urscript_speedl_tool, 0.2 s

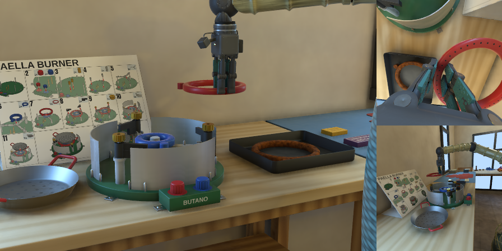R 101 237 1442, 0 100 0, -28 0 96, 21. Base. Camera 406, 0 24 97, 100 0 0

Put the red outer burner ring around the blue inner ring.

speedl(in_tool([0.107, -0.094, -0.001, 0.02, 0.00, -1.44]), a=5)
rq_move(255)
set_base([0.000, 0.000, 0.00])
